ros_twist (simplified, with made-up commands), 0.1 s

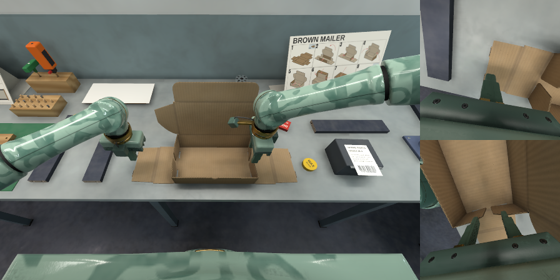R 435 -147 83, 1 1 -100, 100 0 1, 49. L 428 262 67, 0 6 -100, 0 -100 -6, 0. Base. Head 0 55. Camera 122 1 601, 57 0 -82, 0 -100 0

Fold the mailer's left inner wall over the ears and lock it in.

right_twist: {linear: {x: 0.000, y: 0.000, z: 0.000}, angular: {x: 0.00, y: 0.00, z: 0.00}}
right_gripper: {position: 0.051}
left_twist: {linear: {x: 0.003, y: 0.004, z: 0.000}, angular: {x: -0.85, y: -0.13, z: 0.00}}
left_gripper: {position: 0.000}
cmd_vel: {linear: {x: 0.000, y: 0.000}, angular: {z: 0.00}}
head: {pan: 0.00, tilt: 0.00}
